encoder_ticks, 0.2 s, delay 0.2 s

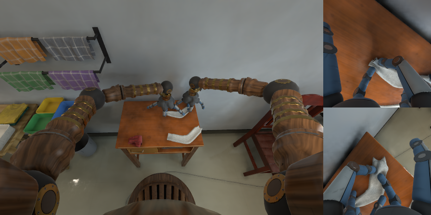R joints 38 77 -116 82 78 -64 -129, 709 -228 5, 0 0 -100, -100 2 0, 14, tips 0 -19 174, 123 0 173, 0 15 172, -120 0 175. L joints 17 65 -100 79 -114 75 55, 667 -40 8, 1 0 -100, 98 -22 1, 21, tips 0 19 179, 146 0 157, 0 -22 179, -142 0 161. Torso joints 405. Base. Head 0 54. Camera 104 -11 860, 58 0 -81, 0 -100 -1
2477,2919,731,2985,2940,1324,586,14,0,-19,174,123,0,173,0,15,172,-120,0,175,2242,2785,907,2947,755,2907,2669,21,0,19,179,146,0,157,0,-22,179,-142,0,161,405,0,0,2048,2047,2668

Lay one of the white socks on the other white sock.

2477,2918,731,2983,2939,1324,585,9,0,-17,174,116,0,177,0,12,172,-115,0,177,2240,2784,907,2944,756,2907,2668,6,0,10,179,146,0,157,0,-14,179,-146,0,157,405,0,0,2048,2047,2668
